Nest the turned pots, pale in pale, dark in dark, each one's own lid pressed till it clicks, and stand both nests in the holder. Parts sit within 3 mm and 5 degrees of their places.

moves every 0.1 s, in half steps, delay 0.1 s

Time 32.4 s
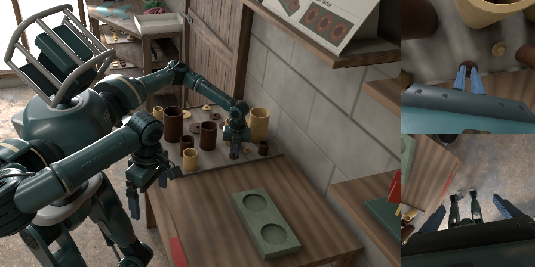C535 R479670413499600500455500410110e421629368 L552743559500600500600500492013e487671594

L583444532
L590450535e551500458
L594458538502502498500e561502445
L594464538502502498500e564502433
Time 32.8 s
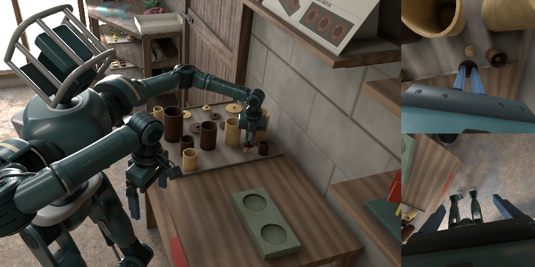C535 R479670413499600500455500410110e421629368 L570732566500600499600500492013e497672585

L577484531
L556498523
L533508514
L517508508
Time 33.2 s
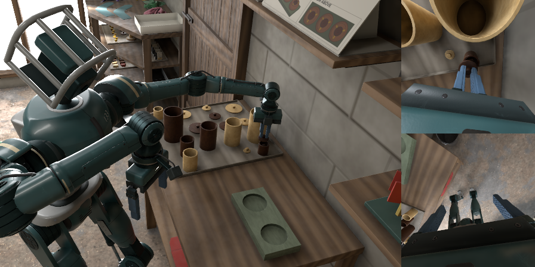C535 R479670413499600500455500410110e421629368 L582731570500600499600500492013e507673573

L506506503
hold
hold
hold
hold
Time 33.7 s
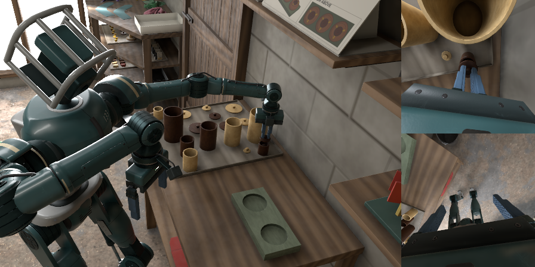C535 R479670413499600500455500410110e421629368 L583731571500600500600500491013e507673572

L500510502
L500520502
L500526500
L500526500
L500524500
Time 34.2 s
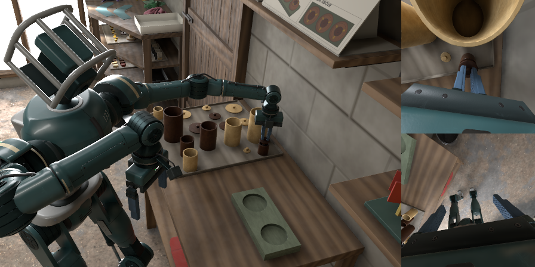C535 R479670413499600500455500410110e421629368 L582735571500600500600500492013e507675572

L500520500
L500518500
L500522500
L500522500
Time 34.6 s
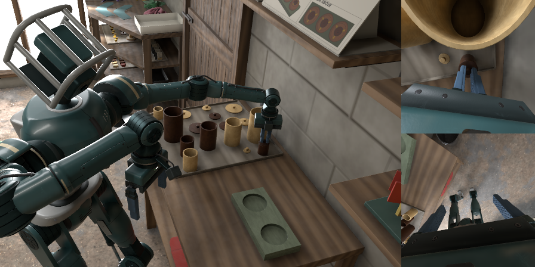C535 R479669412499600500455500410110e421629368 L582738571501600500600499492013e507676571

hold
hold
hold
L500498500
L495478495
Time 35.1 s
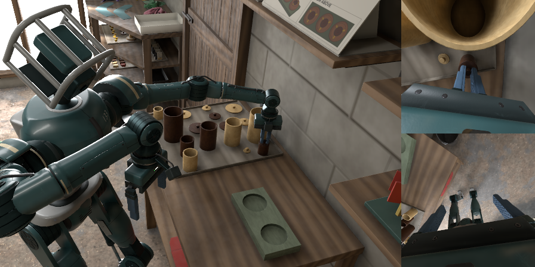C535 R479670412499600500455500410110e421629368 L582738571501600500600499492013e507676572

L476450481
L452428464
L431428453
L420436448
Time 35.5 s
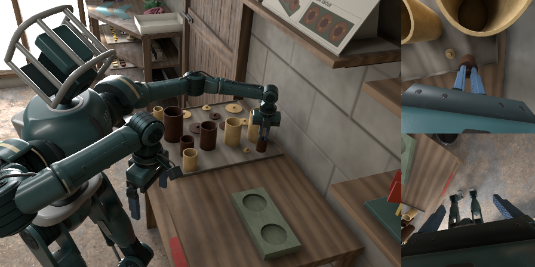C535 R479669413499600500455500410110e421629368 L576728566501600500600499491013e500672582

L411442451
L407442456
L406440464
L405440470
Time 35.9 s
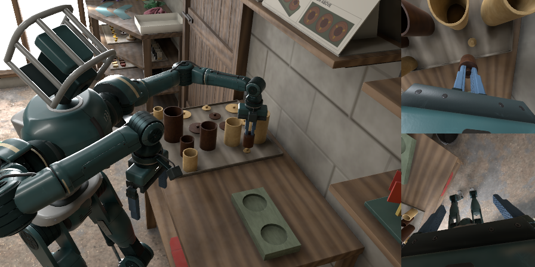C535 R479670413499600500455500410110e421629368 L558716557501600501600499491013e489668592

L402446478
L397454487
L392470497498498502500
L386486506e419492541
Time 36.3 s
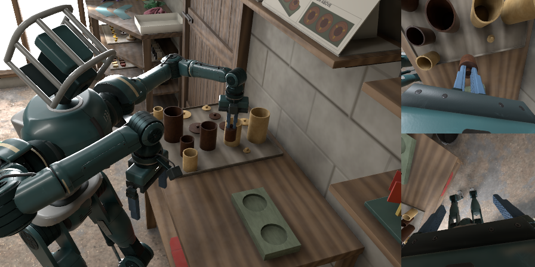C535 R479670413499600500455500410110e421629368 L537706554501600501600499491013e476665600

L385498518
L388504529
L393516537
L400524540e381496516
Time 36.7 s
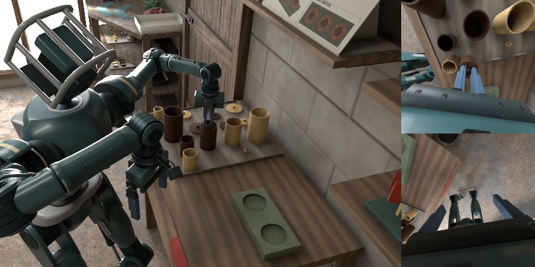C535 R479670413499600500455500410110e421629368 L514706558501600500600499492013e454663607

L423530535e403502506
L449532526
L472526515
L487514506
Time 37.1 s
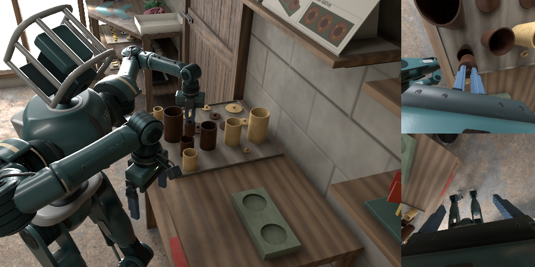C535 R479670413499600500455500410110e421629368 L500712565500600500600500492013e438663608

L498506502
hold
L500500500
hold
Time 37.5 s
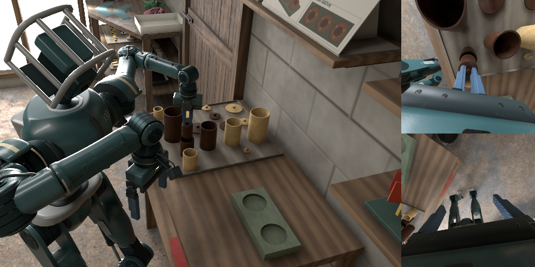C535 R479670413499600500455500410110e421629368 L499713565500600500600500492013e437663608

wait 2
L500510500
L502520500
L502526500
L500530500
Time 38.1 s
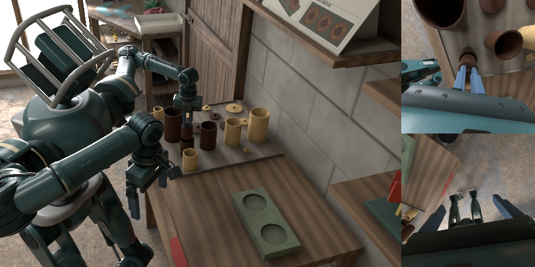C535 R479670413499600500455500410110e421629368 L499717565500600500600500492013e437663608

L500538500
L500548500e506502499
L500562500e510504499
L500570500e514500500
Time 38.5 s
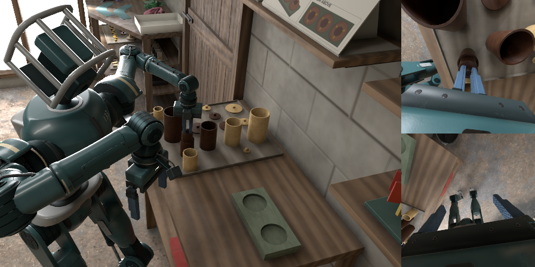C535 R479670413499600500455500410110e421629368 L499727565500600500600500492013e438663608

L500560500e514500500
L500544500
L500524500500500500500
L500512500500500500510
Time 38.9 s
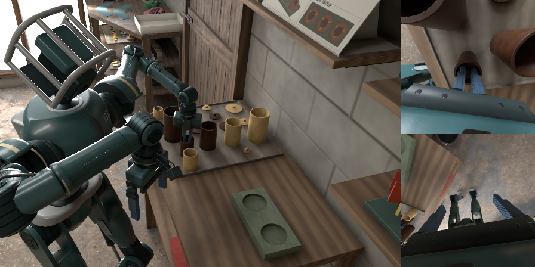C535 R479670413499600500455500410110e421629368 L499737565500600500600500492013e441663608

L500506500500500500507
hold
hold
hold
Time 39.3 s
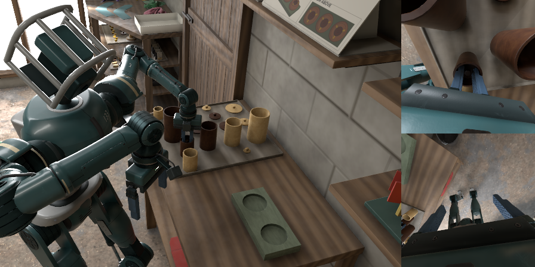C535 R479670413499600500455500410110e421629368 L499738565500600500600500492020e441663608

hold
L500482500
L500460500
L500428502
L503408508e480508500
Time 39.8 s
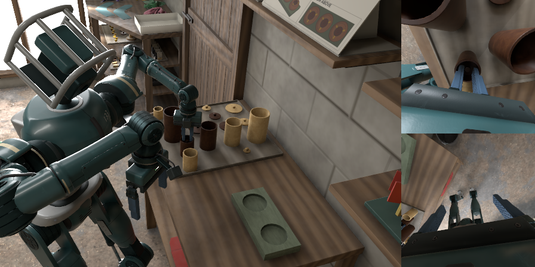C535 R479670413499600500455500410110e421629368 L499730565500600500600500492020e439662608

L508402519
L514412534500500502504
L527444562
L538476587e498502500
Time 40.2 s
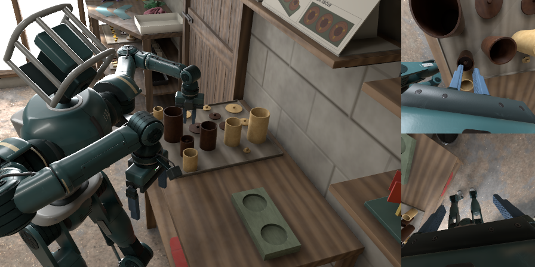C535 R479670413499600500455500410110e421629368 L502712572500600500600500492024e436663608

L544496602e502502500
L546500604e510502501
L546500604e522498501
L546506604e526500501
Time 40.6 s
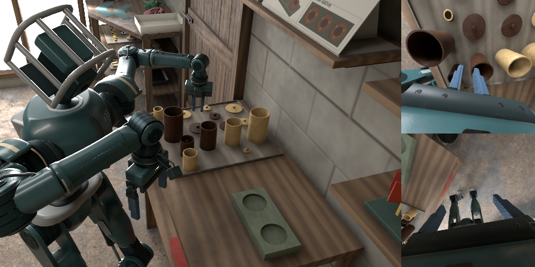C535 R479669413499600500455500410110e421629368 L512712593499600499600501492024e438663608

L544524600e528504501
L541542596
L540556589
L538566587
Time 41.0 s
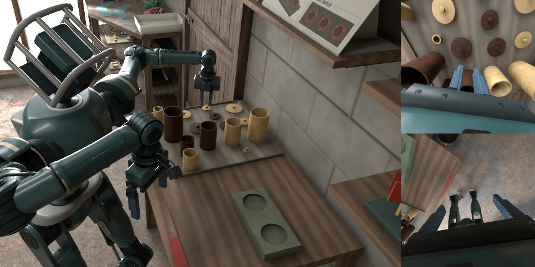C535 R479670413499600500455500410110e421629368 L520719613499600499600501492024e446664608

L536570583
L536570583
L536570583
L535570579
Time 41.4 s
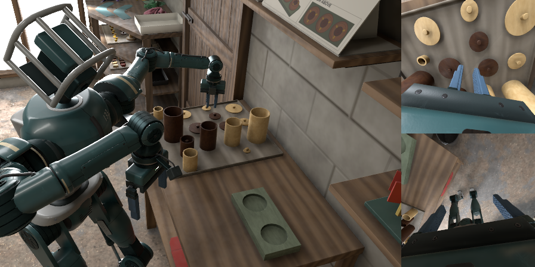C535 R479670413499600500455500410110e421629368 L528733629499600498600501492024e458665607

L527562562504502500500
L517548540
L510532521
L505518511502500498500
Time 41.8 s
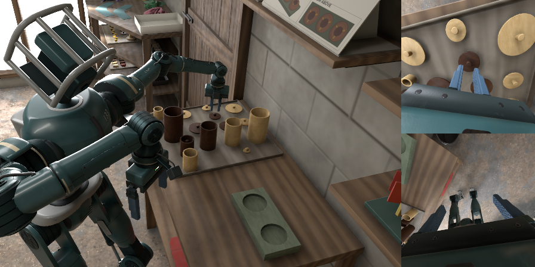C535 R479670413499600500455500410110e421629368 L532743638499600499600501491024e470667603

hold
hold
hold
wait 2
L500514502
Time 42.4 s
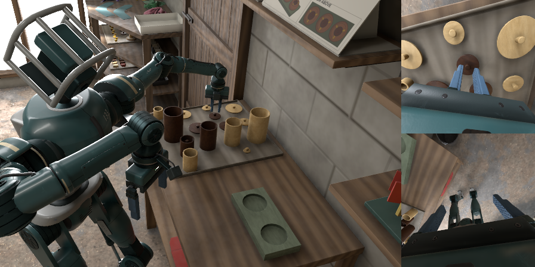C535 R479670413499600500455500410110e421629368 L533744639500600500600500491024e470667603

L500528502
L500530502
L500522500
hold
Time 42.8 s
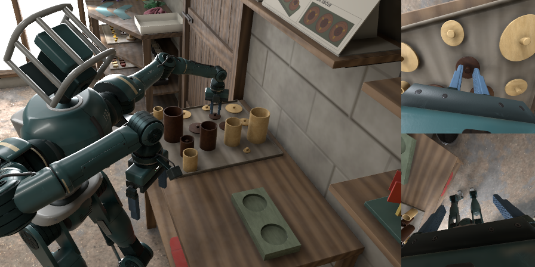C535 R479670413499600500455500410110e421629368 L533749639500600500600500491024e473668602

hold
L500500500
L500502500500500500476
hold
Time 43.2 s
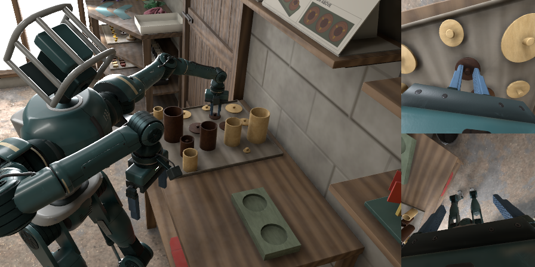C535 R479670413499600500455500410110e421629368 L533750639500600500600500492019e473668602

hold
hold
hold
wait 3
L498490498
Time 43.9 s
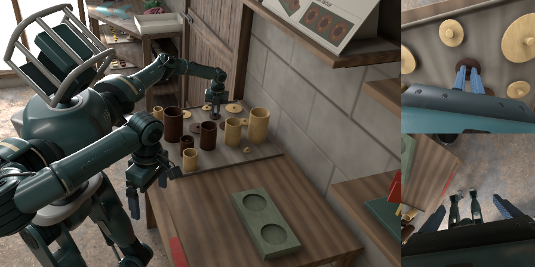C535 R479670413499600500455500410110e421629368 L533750639500600500600500491013e473668602

L498474496e477502509
L492452481498500500500
L483430460
L473416440
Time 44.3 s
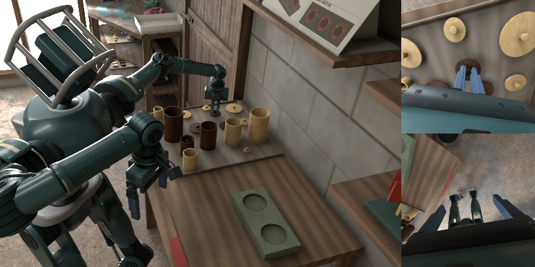C535 R479670413499600500455500410110e421629368 L531741635500600499600500491013e464667605

L468414430500498500500
L467418425
L467422423e443492507
L467422421e451498504
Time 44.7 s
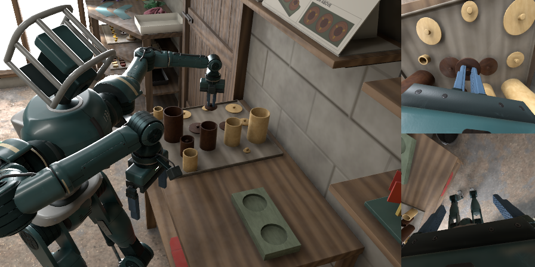C535 R479670413499600500455500410110e421629368 L524723621500600501600500492013e449664608

L465424419
L462436415
L459456406
L458476398
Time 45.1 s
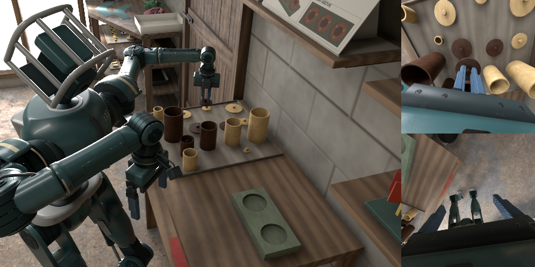C535 R479670413499600500455500410110e421629368 L516710604500600501600500492013e441663608

L455490392e476502499
L453504390496500502500e478506499
L455514392e484508500
L458532398e492506501
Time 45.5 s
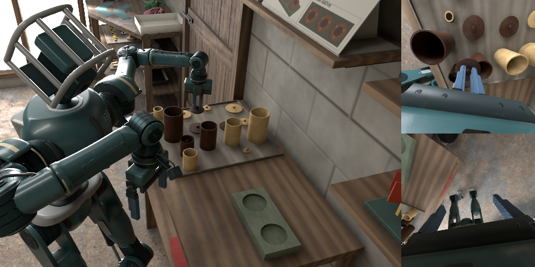C535 R479670413499600500455500410110e421629368 L506709582501600501600499492013e436664608

L461554407
L467564423
L476560447
L488544468498500500500
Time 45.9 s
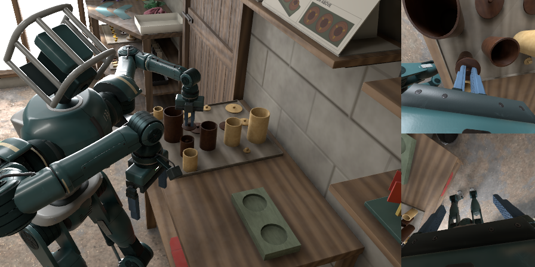C535 R479670413499600500455500410110e421629368 L500721567500600500600500492013e437663608

L494526485
L497512494
hold
L500502500
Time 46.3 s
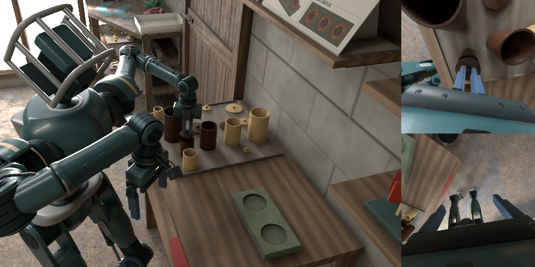C535 R479670413499600500455500410110e421629368 L499724565500600500600500492013e438663608

hold
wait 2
L500510500
L500522502
L500528502e502504500
